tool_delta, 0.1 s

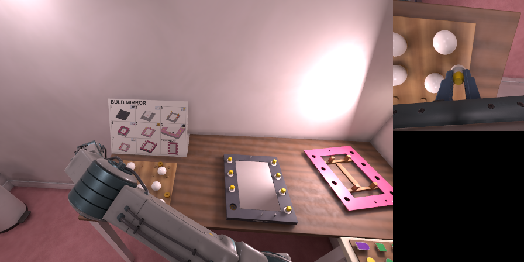R -377 714 437, -1 100 0, -99 -1 -11, 17. Base. Camera 782, 0 67 75, 100 0 0

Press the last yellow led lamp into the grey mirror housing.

R510454490500500500483 B500500500
